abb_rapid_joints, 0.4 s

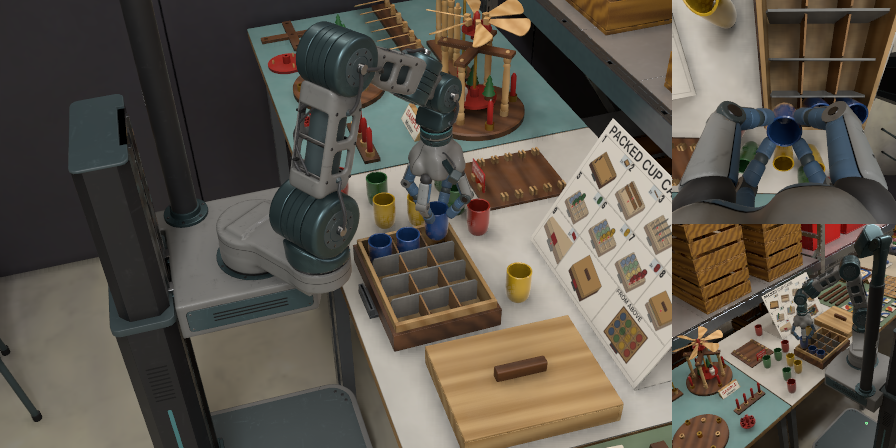R joints 56 -88 10 122 1 49 -104, 424 30 128, 0 -2 -100, -72 69 -1, 41, tips 0 -30 157, 31 0 158, 0 30 157, -29 0 158. Torso joints 590. Base. Camera -5 -1197 1142, 14 77 -63, 97 -24 -7
MoveAbsJ [55.7,-88.4,9.9,121.7,1.3,48.6,-104.3], vmax, fine, tool0;
g_MoveTo 41.3;
Set_thumb [0.0,-30.0,156.7];
Set_index [30.9,0.0,157.6];
Set_middle [0.0,30.3,156.9];
Set_ring [-29.2,0.0,157.6];
Set_torso [589.6];
Set_base [0.0,0.0,0.0];

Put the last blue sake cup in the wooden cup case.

MoveAbsJ [57.1,-89.9,17.2,123.3,1.3,39.6,-104.0], vmax, fine, tool0;
g_MoveTo 26.3;
Set_thumb [0.0,-22.7,154.4];
Set_index [15.9,0.0,152.3];
Set_middle [0.0,18.2,152.3];
Set_ring [-14.1,0.0,152.3];
Set_torso [588.3];
Set_base [0.1,0.0,0.0];
